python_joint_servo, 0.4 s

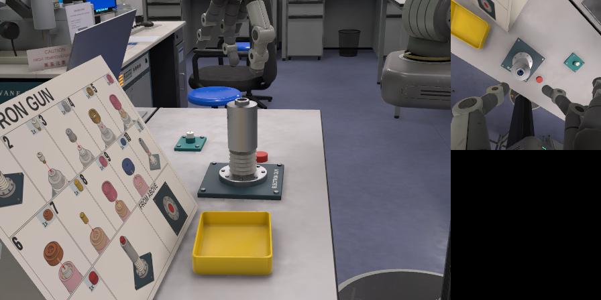R joints -48 24 9 86 -28 84 80, 390 468 234, 0 -1 -100, 69 -73 0, 65, tips 0 -46 176, 30 124 157, 0 43 178, -30 124 157. Torso joints 737. Camera 109 1430 427, 30 -89 -34, -95 -31 -2
arm.servo_j([-0.834, 0.411, 0.165, 1.500, -0.497, 1.473, 1.395])
arm.gripper.move(0.065)
arm.move_thumb(0.000, -0.046, 0.176)
arm.move_index(0.030, 0.124, 0.157)
arm.move_middle(0.000, 0.043, 0.178)
arm.move_ring(-0.030, 0.124, 0.157)
torso.move(0.737)

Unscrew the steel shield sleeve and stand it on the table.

arm.servo_j([-0.935, 0.468, 0.054, 1.495, -0.428, 1.400, 2.063])
arm.gripper.move(0.066)
arm.move_index(0.030, 0.124, 0.158)
arm.move_ring(-0.030, 0.124, 0.158)
